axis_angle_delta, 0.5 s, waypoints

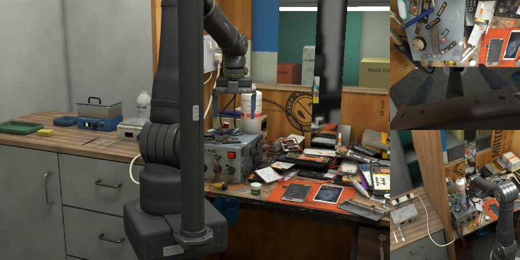R 312 -312 242, 0 0 -100, -50 -87 0, 110. Camera -1116 336 597, 91 -33 -25, -34 -94 -1

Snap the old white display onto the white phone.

position: -7.0 -1.7 -0.2; rotation: -0.01 0.02 -1.00 15.1
